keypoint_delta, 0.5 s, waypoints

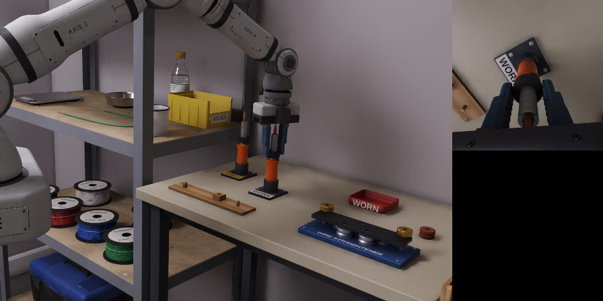R 136 333 1284, 0 100 0, 91 0 42, 33. Base. Camera 449, 1 26 97, 100 -5 0

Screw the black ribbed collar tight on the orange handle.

R500500500533501536468501464
